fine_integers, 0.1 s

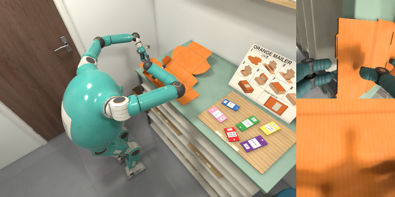R 517 -4 1, 50 -3 -86, -1 -100 3, 126, tips 0 -102 125, 12 103 128, -12 102 128. L 542 268 -6, -2 -64 -77, -1 -77 64, 40, tips 0 29 130, 12 -28 130, -12 -28 131. Base. Camera -59 -838 979, 29 59 -75, 82 -56 -12
51722,-420,124,30041,-6,8125,12610,0,-10219,12532,1151,10255,12846,-1152,10246,12831,54233,26826,-613,24443,-268,-190,4016,0,2916,12955,1151,-2834,13027,-1152,-2787,13066,0,0,0

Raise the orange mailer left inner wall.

51711,-377,-1414,30399,-127,8136,12610,0,-9817,12930,1151,10191,12835,-1151,8725,13809,54408,25032,-355,24067,-284,-164,4014,0,2926,12956,1152,-2836,13018,-1151,-2766,13058,2,2,4
